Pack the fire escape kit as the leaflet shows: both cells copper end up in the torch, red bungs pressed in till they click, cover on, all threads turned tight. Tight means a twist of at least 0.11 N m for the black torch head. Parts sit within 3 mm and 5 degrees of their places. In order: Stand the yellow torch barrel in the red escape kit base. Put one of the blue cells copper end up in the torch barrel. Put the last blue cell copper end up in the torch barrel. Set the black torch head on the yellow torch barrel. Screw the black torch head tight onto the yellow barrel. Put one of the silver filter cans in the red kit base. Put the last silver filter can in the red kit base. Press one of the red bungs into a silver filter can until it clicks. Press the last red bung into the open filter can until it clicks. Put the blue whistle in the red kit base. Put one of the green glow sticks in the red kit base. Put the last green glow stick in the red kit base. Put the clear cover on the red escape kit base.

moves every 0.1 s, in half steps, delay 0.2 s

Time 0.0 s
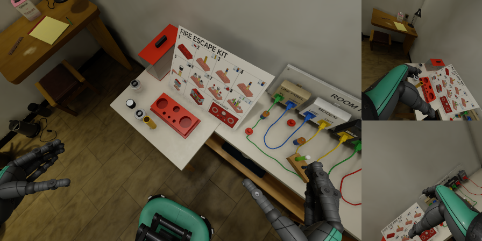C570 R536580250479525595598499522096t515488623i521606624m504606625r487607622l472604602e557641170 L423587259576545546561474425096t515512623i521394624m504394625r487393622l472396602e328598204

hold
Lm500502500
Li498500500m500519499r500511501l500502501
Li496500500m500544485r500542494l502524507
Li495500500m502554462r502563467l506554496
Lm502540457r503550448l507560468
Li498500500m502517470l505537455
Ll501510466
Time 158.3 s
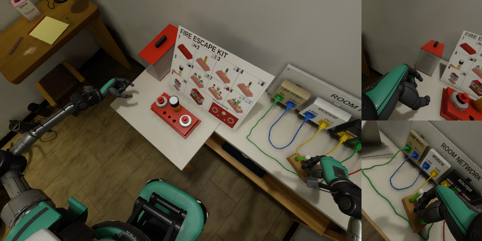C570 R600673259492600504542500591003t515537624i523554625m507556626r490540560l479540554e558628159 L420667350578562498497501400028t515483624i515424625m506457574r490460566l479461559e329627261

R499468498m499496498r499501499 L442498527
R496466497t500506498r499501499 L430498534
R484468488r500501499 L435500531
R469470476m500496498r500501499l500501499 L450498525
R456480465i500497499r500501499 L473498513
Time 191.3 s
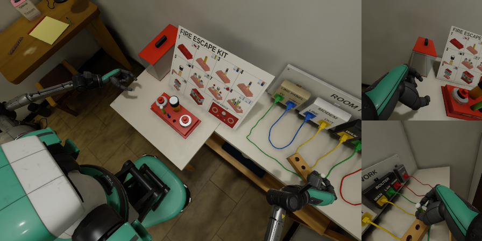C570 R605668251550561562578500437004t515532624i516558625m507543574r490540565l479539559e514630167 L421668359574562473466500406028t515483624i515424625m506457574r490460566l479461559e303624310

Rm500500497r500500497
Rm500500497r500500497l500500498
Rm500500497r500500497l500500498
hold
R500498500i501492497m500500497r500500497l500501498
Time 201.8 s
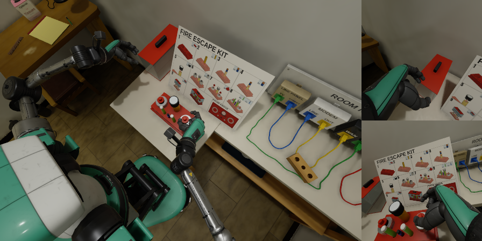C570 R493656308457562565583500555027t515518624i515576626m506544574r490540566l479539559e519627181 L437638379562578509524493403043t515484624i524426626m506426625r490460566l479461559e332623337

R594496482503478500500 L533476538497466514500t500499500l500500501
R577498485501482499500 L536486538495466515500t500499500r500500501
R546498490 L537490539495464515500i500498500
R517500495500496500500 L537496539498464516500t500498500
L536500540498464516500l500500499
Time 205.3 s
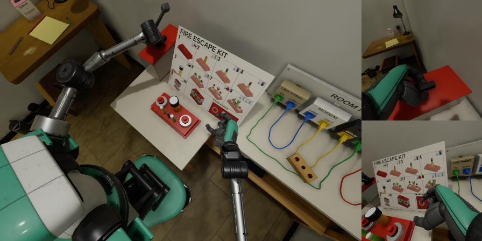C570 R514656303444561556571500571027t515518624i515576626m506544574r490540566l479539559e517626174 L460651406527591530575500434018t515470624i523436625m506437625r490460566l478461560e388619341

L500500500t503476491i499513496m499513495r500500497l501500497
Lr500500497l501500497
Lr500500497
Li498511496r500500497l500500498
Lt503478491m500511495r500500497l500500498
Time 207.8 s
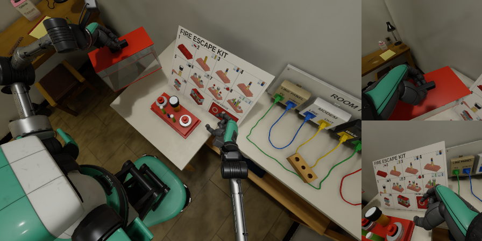C570 R514656303444561556571500571027t515518624i515576626m506544574r490540566l479539559e517626174 L430610362537591517542500409011t515465623i523439624m506439624r490458556l478458551e344599336

L524488447500538500500
L527492450500538500500
L532494453500538500500
L534494454500538500500
L536496454500538500500e506496500
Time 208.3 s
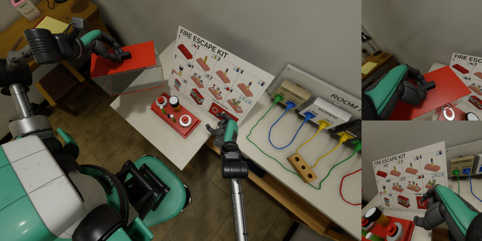C570 R514656303444561556571500571027t515518624i515576626m506544574r490540566l479539559e517626174 L437608348540591503508500400011t515465623i523439624m506439624r490458556l478458551e343600336

L538496456500538500500e506494500
L541496459500538500500e518498505
L545496460499538499500
L548498460499538499500
L552498462500538500500
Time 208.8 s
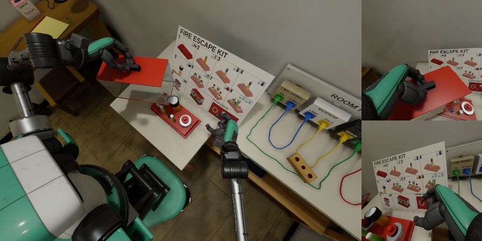C570 R514656303444561556571500571027t515518624i515576626m506544574r490540566l479539559e517626174 L448608336539592489473500404011t515465623i523439624m506439624r490458556l478458551e347599337

L560498465500538500500
L564498466500538500500
L566498468500538497500
L559508472500532497500
L543526481500522500500e524506505
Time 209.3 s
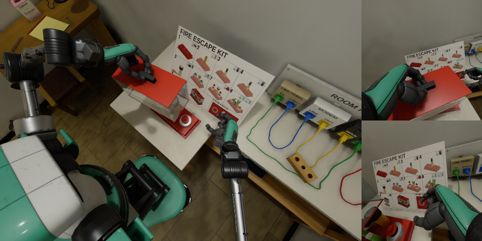C570 R514656303444562556571500571027t515518624i515576626m506544574r490540566l479539559e517626174 L464608326532592476441499419011t515465623i523439624m506439624r490458556l478458551e358599339

L523532489500514500500
L507518496
hold
Lt504478491r500499500
hold
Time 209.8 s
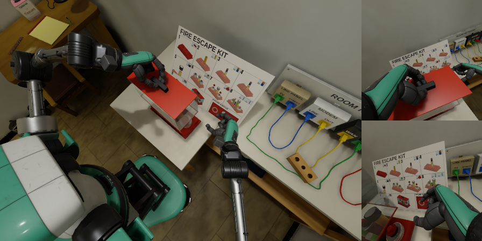C570 R514656303444562556571500571027t515518624i515576626m506544574r490540566l479539559e517626174 L470614323529592472432499427011t515465623i523439624m506439624r490458556l478458551e362600340

hold
L500512508500498497500
L501528516
L501550513499500499500
L500566506
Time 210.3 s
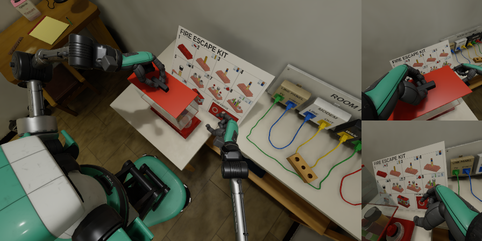C570 R514656303444561556571500571027t515518624i515576626m506544574r490540566l479539559e517626174 L470616325530591473433500426011t516465623i523439624m506439624r490457556l478458551e360602341

L499574501
L500570500e486524505
L499560499e491516503
L499546499e491512503
L499524499e496508501
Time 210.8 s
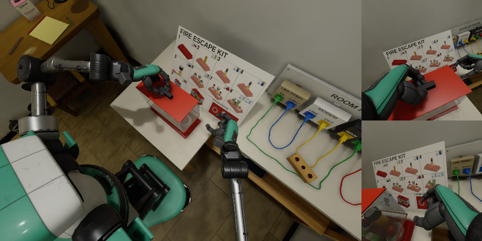C570 R514656303444561556571500571027t515518624i515576626m506544574r490540566l479539559e517626174 L470635325530591472432500426011t516465623i523439624m506439624r490457556l478458551e357609342

hold
hold
hold
hold
hold
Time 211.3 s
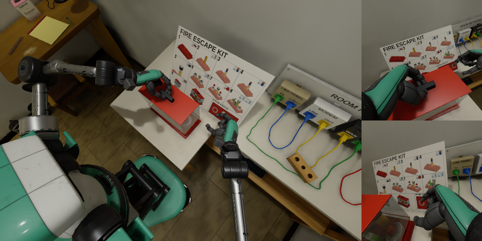C570 R514656303444561556571500571027t515518624i515576626m506544574r490540566l479539559e517626174 L470638325531591472432500427011t516465623i523439624m506440624r490457556l478458551e357610343

hold
hold
L504500502499500501500
L510502502497500506500
L514504503498502507500
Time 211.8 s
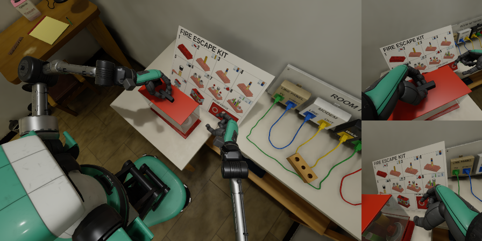C570 R514656303444561556571500571027t515518624i515576626m506544574r490540566l479539559e517626174 L471638325530591472432500427011t516465623i523439624m506440624r490457556l478458551e357610343

L516504502498502507500
L511506503497502506500
L508506503497500506500
L500504506t502478491i498512496
L494500506
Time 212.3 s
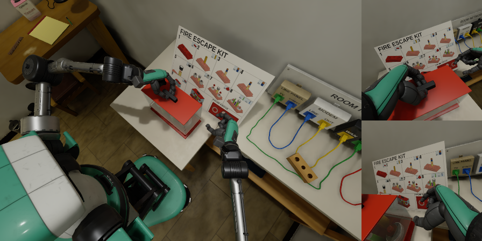C570 R514656303444561556571500571027t515518624i515576626m506544574r490540566l479539559e517626174 L474640326524592469432493427011t516465623i523439624m506439624r490457556l478458551e362610343

L491500508497500497500
L491502505494500497500
L492502500
L492500494497500500500
L490500490503500497500
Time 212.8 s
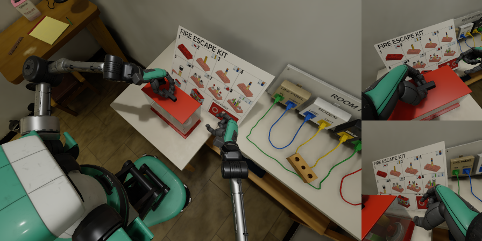C570 R514656303444561556571500571027t515518624i515576626m506544574r490540566l479539559e517626174 L472642327525591467432492427011t515465623i523440625m506439624r490457556l478458551e360611343

L489502486507500493500
L488504487509500492500
L490504490507500493500
L494502494504500496500
hold
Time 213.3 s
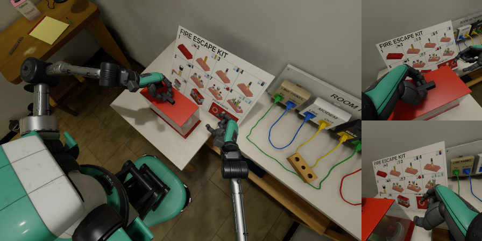C570 R514656303444561556571500571027t515518624i515576626m506544574r490540566l479539559e517626174 L470643325530591471431499427011t515465623i523440625m506439624r490457556l478458551e356612343

hold
hold
L499508499
L499520499
L500526500
